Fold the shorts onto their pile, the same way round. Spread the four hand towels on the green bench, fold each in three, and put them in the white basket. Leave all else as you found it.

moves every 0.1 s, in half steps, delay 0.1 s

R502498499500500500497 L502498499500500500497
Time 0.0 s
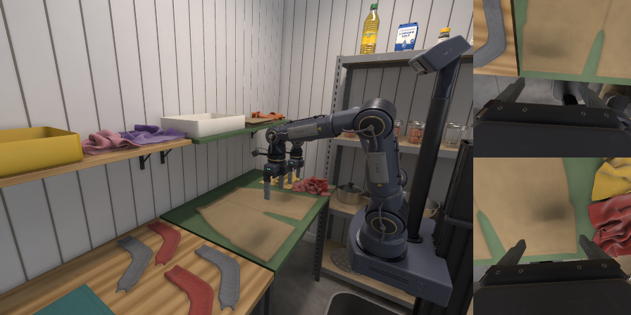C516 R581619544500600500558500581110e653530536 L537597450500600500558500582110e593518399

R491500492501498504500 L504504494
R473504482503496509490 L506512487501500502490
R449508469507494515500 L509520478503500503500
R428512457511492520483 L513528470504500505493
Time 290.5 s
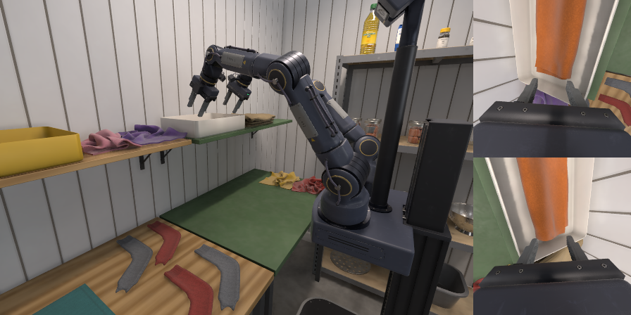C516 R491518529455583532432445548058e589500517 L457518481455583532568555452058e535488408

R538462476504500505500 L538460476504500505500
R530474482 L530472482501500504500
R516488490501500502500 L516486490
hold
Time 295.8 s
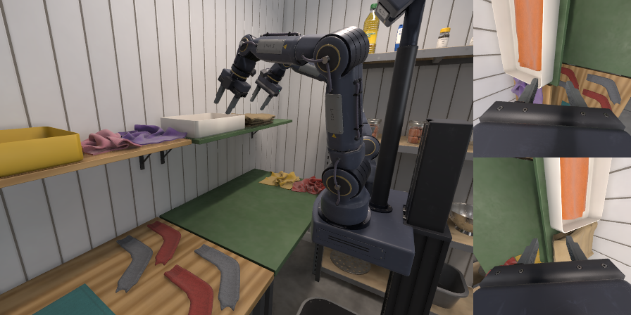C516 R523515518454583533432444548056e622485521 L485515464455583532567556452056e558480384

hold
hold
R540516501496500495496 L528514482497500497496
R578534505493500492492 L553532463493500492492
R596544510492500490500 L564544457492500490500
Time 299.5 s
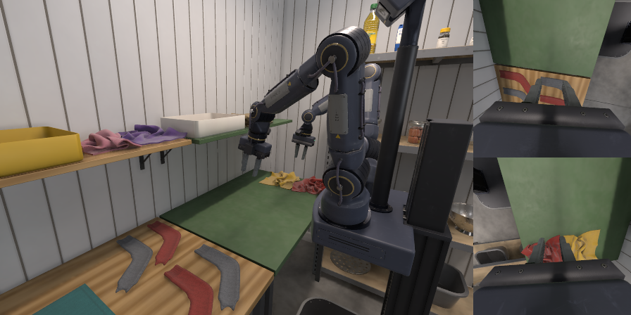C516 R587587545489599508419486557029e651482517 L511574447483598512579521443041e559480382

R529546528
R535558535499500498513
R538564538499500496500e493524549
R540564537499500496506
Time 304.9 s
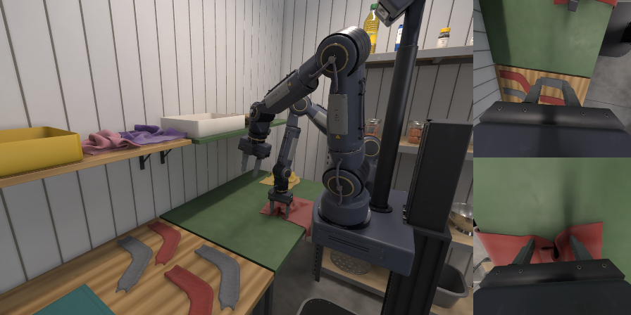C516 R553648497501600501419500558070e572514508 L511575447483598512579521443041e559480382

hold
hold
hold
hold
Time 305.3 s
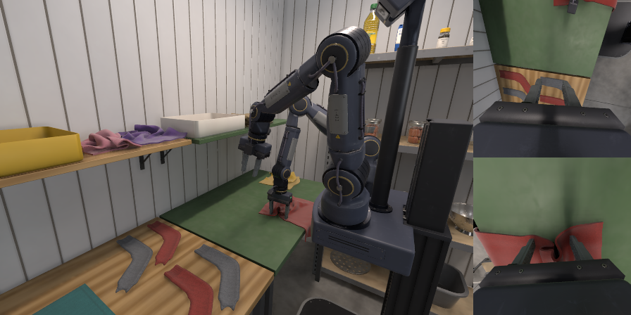C516 R553648497500600500419500558070e571515507 L511575447483598512579521443041e559480382

R501484497499500503497 L504506501499500498497
R503462501499500503490 L505516503499498496500
R504444511 L510544511496498493500
R510442524500500500489 L516568522495500491500
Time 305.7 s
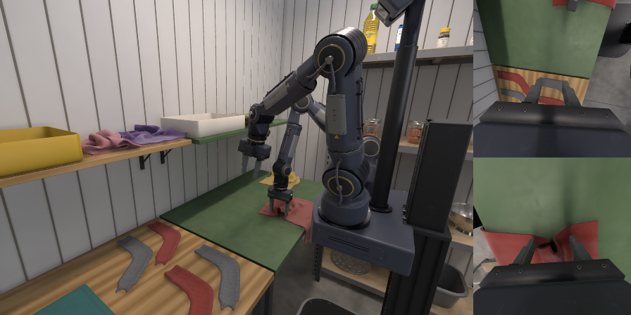C516 R553642497499600500419499558060e576509509 L512579448485598511581518444041e555480385

R517454543 L520580540496500493500
R524472557500500500496 L522576552496500495500
R528482564 L526572557496500495500
R530484570500500500496 L525572561
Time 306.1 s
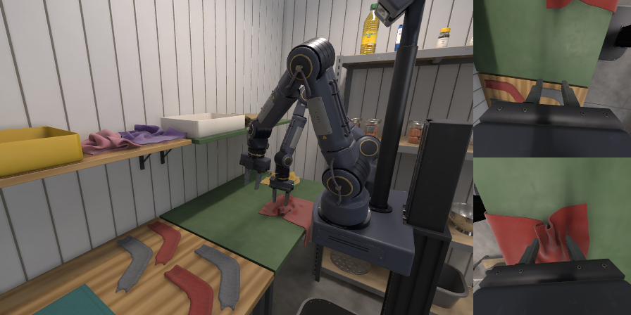C516 R556635506499600500419499558053e583505516 L515594456490599507581512443038e545483395

R530488570 L525568561499500496500
R528490571500500500495 L526568563499500496500
R528492571 L526566563496500495500
R527494569 L527564563496500495500
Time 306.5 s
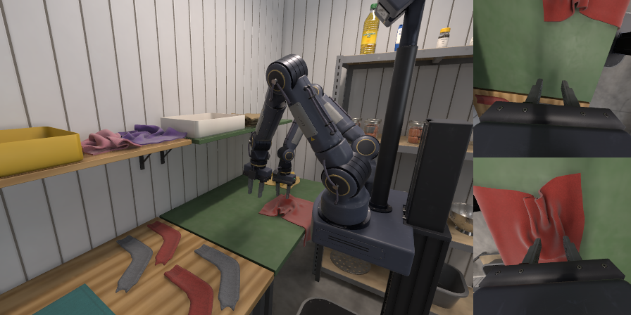C516 R562633521499600500418500558044e593503527 L520608469493600505582509443038e535489414

R526498569 L528562564
R526500569500500500496 L531562566499500496500
R523502568 L532558565499500496500
R522506566500500500497 L533558567499500496500
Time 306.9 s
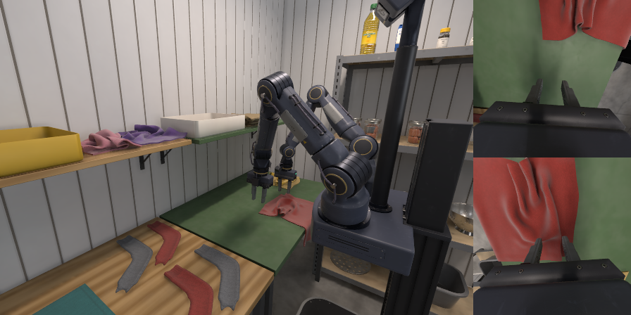C516 R567633537499600499419500558040e604505538 L526623485497600503582504443038e530501437

R521510569 L536556568497500497500
R520512565 L535550566496500495500
R516512554502500499500 L532540557
R511510539 L522528541499500498500
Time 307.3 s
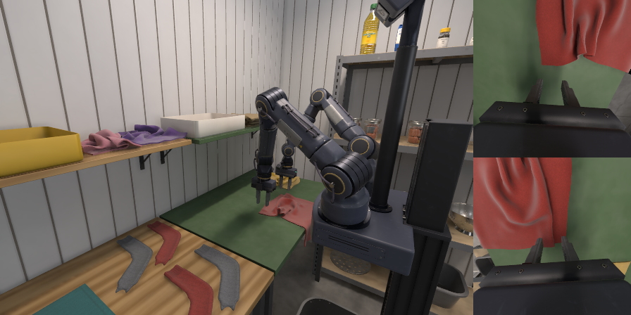C516 R571635551499600499418500558037e610508545 L533634499500600500582500443038e531512452

R506504517 L513512521
hold
R499498498 L501498497502500499500
R499498498
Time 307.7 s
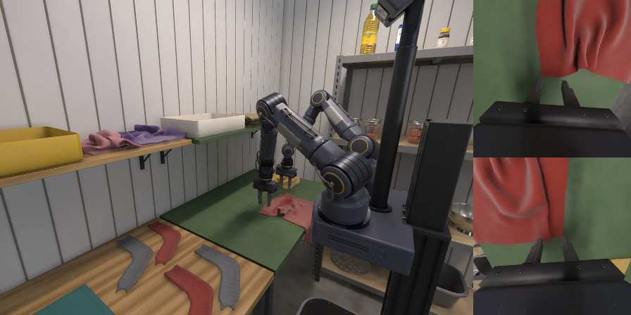C516 R572636554499600500418500558037e611509546 L535636502500600500582500443038e532514454

R499500498 L499500498
R501506497496500495500 L500506500496500495500
R499512498492500490500 L503514501492500490500
R500518500490500482500 L505522503490502482500
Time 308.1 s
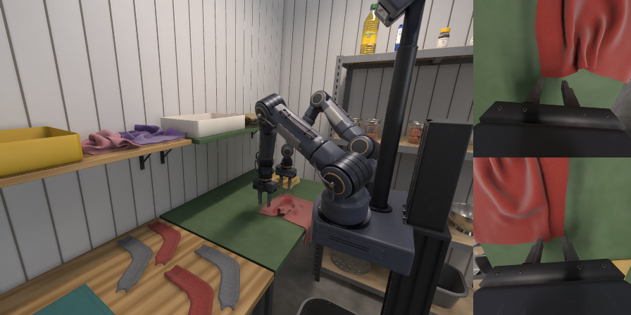C516 R572638554503600497419504558037e610512548 L535637502504600497582495443038e529517455

R501524497487500479503 L505526503487502479503
R501528497487500479500 L504530501487500479500
R503528497488500483500 L504530499488500483500
R501524497492500490500 L502526499492500490500
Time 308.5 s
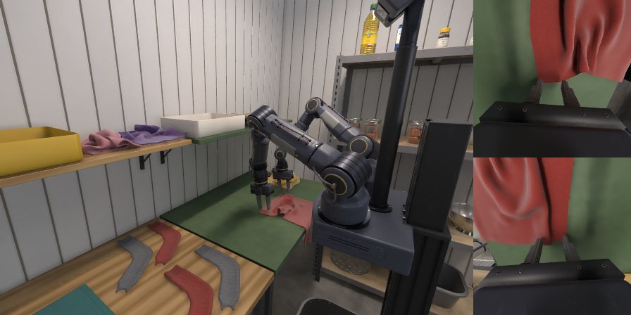C516 R572643554516598489420519557040e606519550 L536642503517598489580480443038e524526455

R501518497496500495500 L501518497496500495500
L501508497
R501502497 L501502497
hold
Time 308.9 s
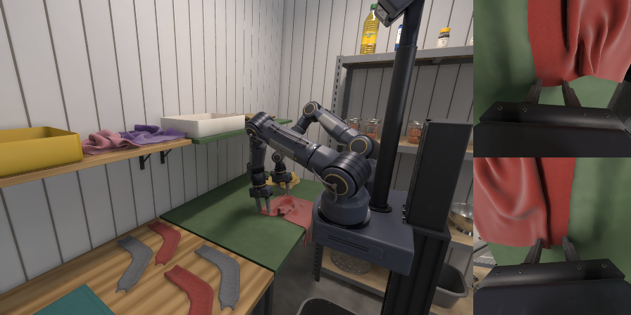C516 R572646554519597486421524556040e604524552 L536646502520597486579476444041e522532457

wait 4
R501500497 L499502498
R501502497
L501504497
R499502498 L501502497
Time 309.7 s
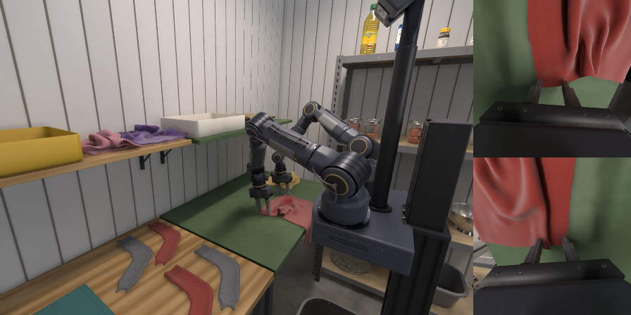C516 R572646554519597486421524556040e604524552 L536646503520597486579476444041e522532457

R499502498 L501504497
R501504497
hold
R498502501 L498502501
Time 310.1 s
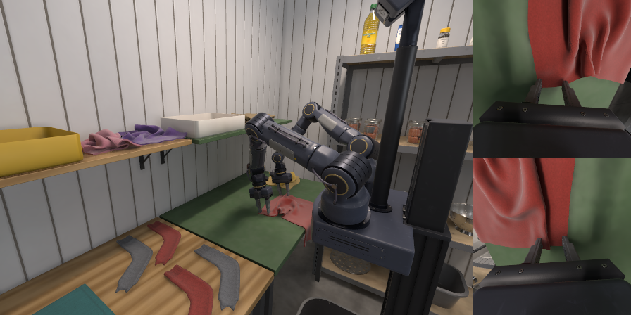C516 R572647554519597486421524556040e603525552 L536647503520597486579476444040e522532457

R494502502 L494502502
R489502506 L489502506
R484502510 L484502510
R481502513 L482502510
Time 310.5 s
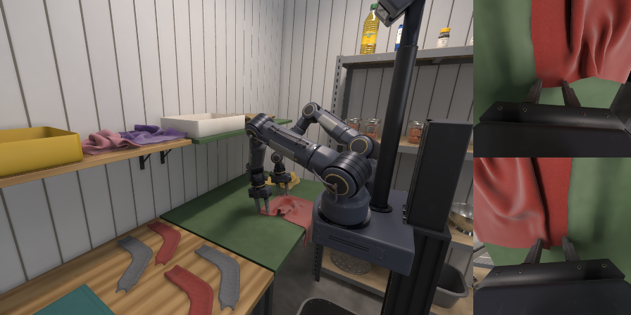C516 R571647555519597486421524556040e603525552 L534647504520597486579476444040e522533457

R482500510 L480502511
R484502510 L482502510501500502500
R484502510503500503500 L484504510504500505500
R486504509507500508500 L486504509507500508500
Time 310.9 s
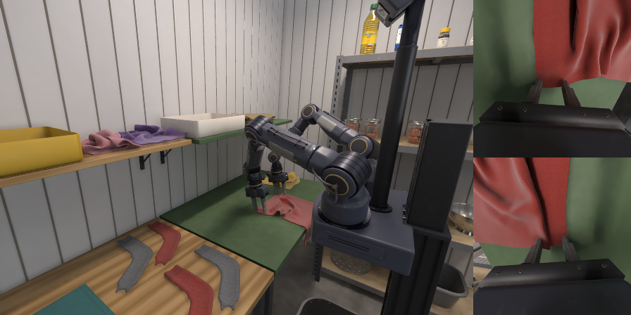C516 R566647558519597487421523556040e602527553 L530647507519597487579478443040e522535458

R489504506511500513500 L489504506508500512500
R495504504511500515500 L492504503511500515500
R498504501511500515500 L497504499512500517500
R500502500512500517500 L499504498512500517500
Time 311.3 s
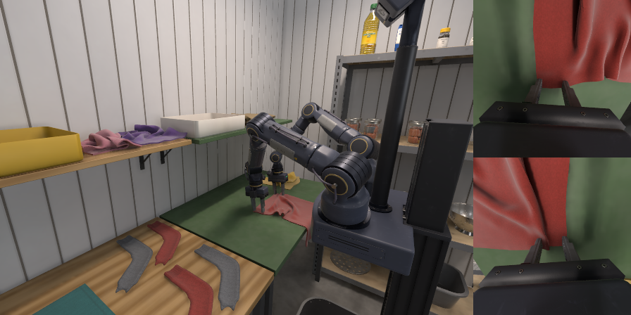C516 R565648559509599494419511558040e602524552 L529648508509599495581490442040e524531458

R499504498512500517500 L499504498510500516500
R501504497509500514500 L499502498508500512500
R501504497504500507497 L501500497504500507497
R499506498501500504490
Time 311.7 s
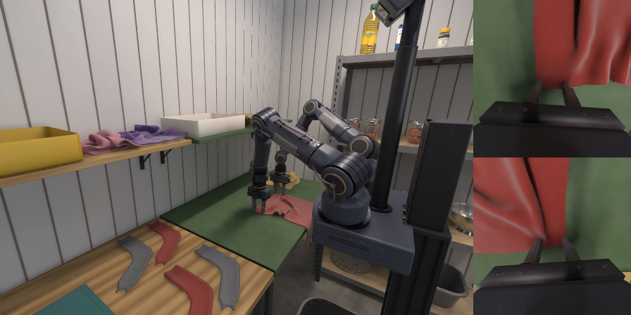C516 R565647559501600500418501558040e603521550 L529648508500600500581500442041e528527460

R499506498501500502490
R499506498501500502504 L499500498500500500509
R500506500 L499500498500500500510
hold
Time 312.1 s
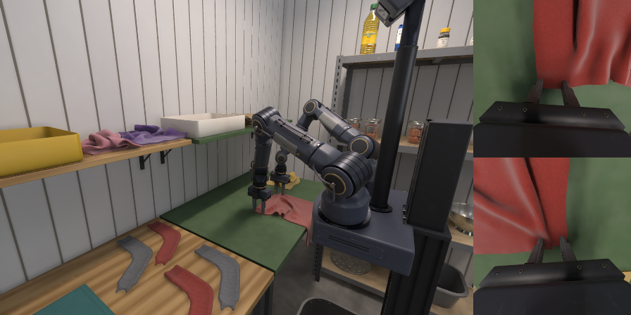C516 R565648559500600499418501558031e603521550 L529648508500600500581500442038e528527460

hold
L501500497500500500490
L503500497500500500490
hold
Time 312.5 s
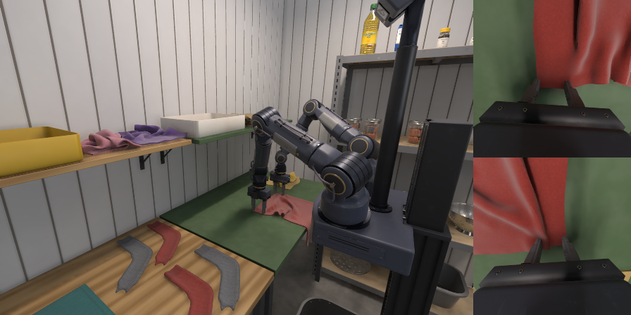C516 R564647559500600500418500558039e603521550 L528648508500600500581500442047e528527460

L500500500
L500500500
hold
hold
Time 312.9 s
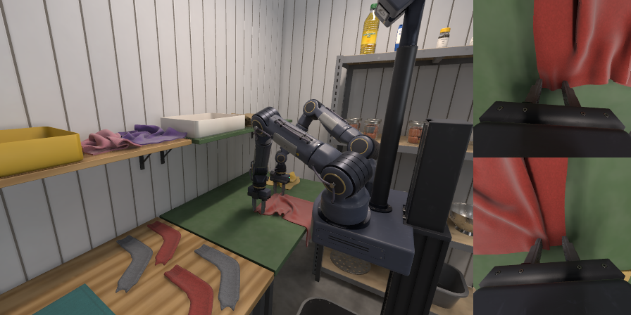C516 R564647559500600500418500558039e603521550 L529648508500600500581500442039e528527460

hold
hold
R505502496502500499503 L502496499
R505496496502500499508 L502494499500500500497
R505490496 L502488499
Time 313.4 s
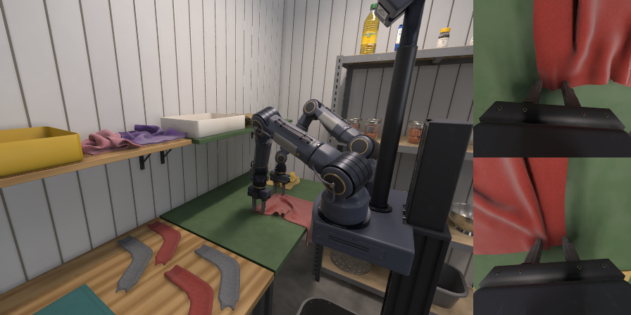C516 R564647559500600500418500558039e603521550 L529648508500600500581500442039e528527460

R505484496500500500518 L504484499500500500497
R509484490 L505486496
R514492487500500500509 L506494494
R516498486 L506498494
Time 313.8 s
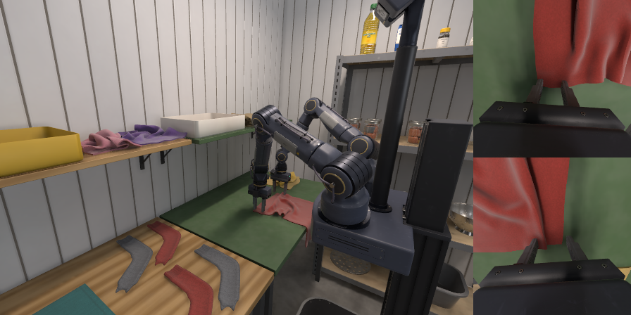C516 R566645558500600500418500558064e605518549 L529646508500600500581500442036e529525459

R515502489 L506500494
R510510492 L503504495
R505516496 L501510497
R501516497 L499510498
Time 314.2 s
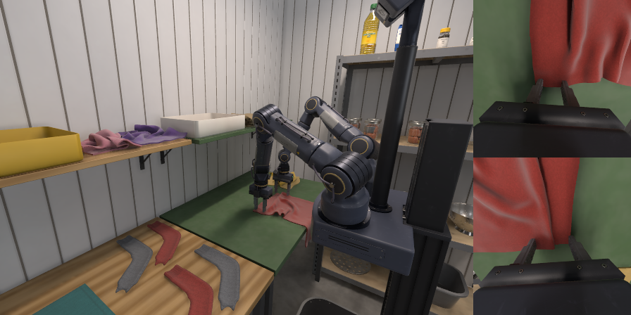C516 R569646556500600500418500558066e605518549 L530646507500600500581500442036e529525460

R501512497 L499508498
R501506497
hold
hold
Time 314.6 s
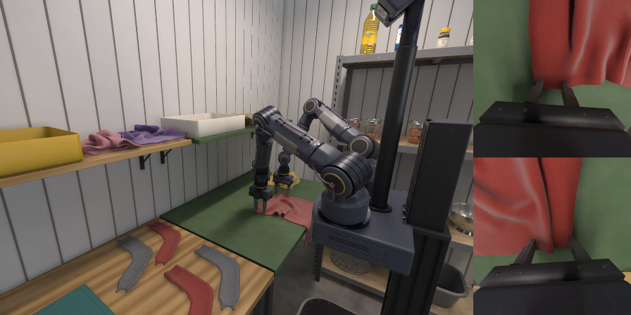C516 R569648556500600500418500558066e603519549 L530648507500600500581500442036e529526460

hold
L501500497
L501502497
L501504497
